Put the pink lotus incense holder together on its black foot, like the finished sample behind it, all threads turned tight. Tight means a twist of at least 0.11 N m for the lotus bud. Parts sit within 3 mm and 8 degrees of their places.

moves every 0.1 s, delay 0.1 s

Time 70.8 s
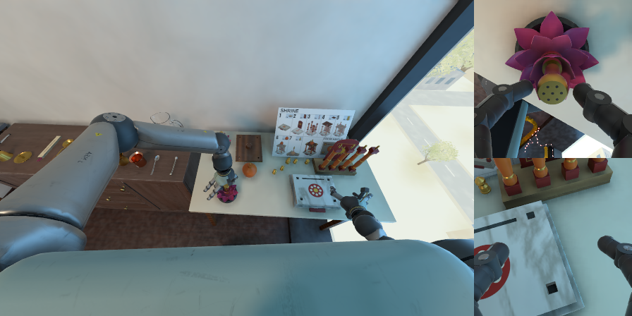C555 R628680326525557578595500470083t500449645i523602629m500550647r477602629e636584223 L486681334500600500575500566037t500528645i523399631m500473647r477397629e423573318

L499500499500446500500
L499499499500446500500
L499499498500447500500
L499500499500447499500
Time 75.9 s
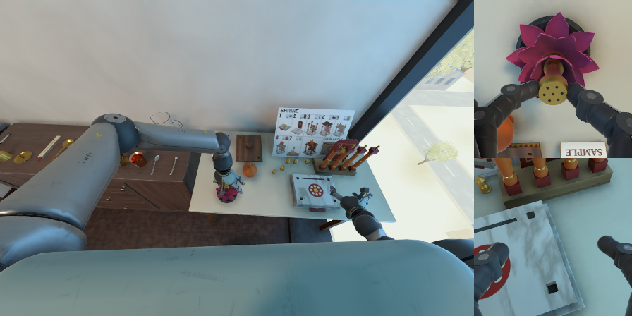C555 R628680326525557578595500470083t500449645i523602629m500550647r477602629e636584223 L486681334500600500406500535022t500521644i523422645m500481646r477419644e425569319

L499501500500558500500e512482506
L499501500501558500500
L500501500501558500500
L500501500500558501500
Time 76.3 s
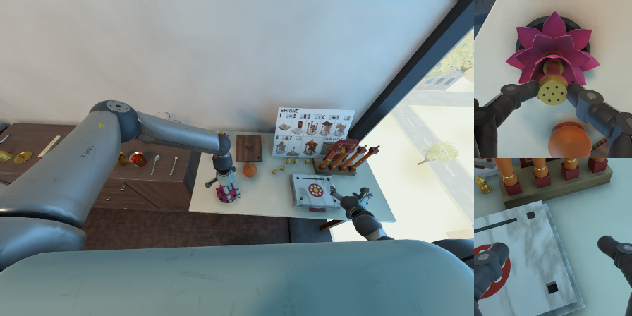C555 R628680327525557578595500470083t500449645i523602629m500550647r477602629e636584224 L486681334501600500467500594022t500521644i523422645m500481646r477420644e429562322

L500501500500558501500
L500501500501558500500e509493502
L500501500501558500500e501500500
L499501500501558500500e501503500
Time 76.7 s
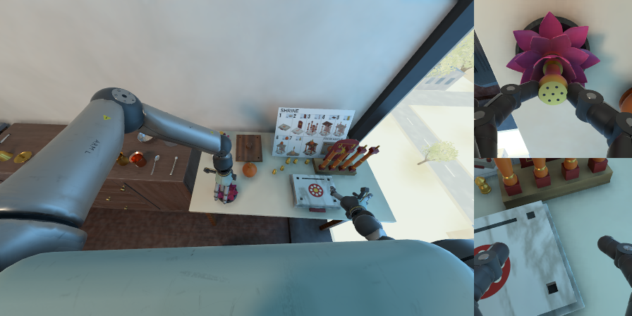C555 R628680327525557578595500470083t500449645i523602629m500550647r477602629e636584224 L486681334500600500551500586022t500521644i523422645m500481646r477420644e432557323

L500501500501557500500e502501500
L500501500500557500500e502500500
L500501500500558501500e502502500
L500501500501557500500e500504500
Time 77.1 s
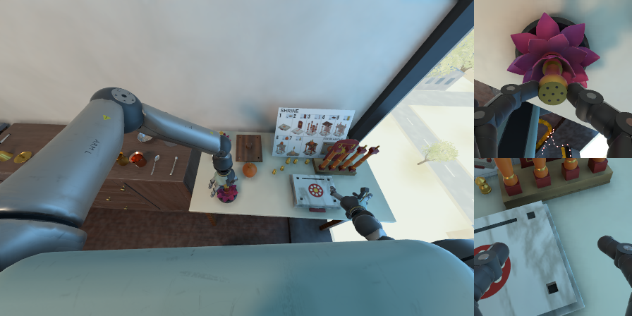C555 R628680327525557578595500470083t500449645i523602629m500550647r477602629e636584224 L486681334500600500599500517022t500521644i523422645m500481646r477420644e433557323

L500501500501558500500e498503499
L500501500501558500500e502500500
L500501500500559500500
L500500500500546500500
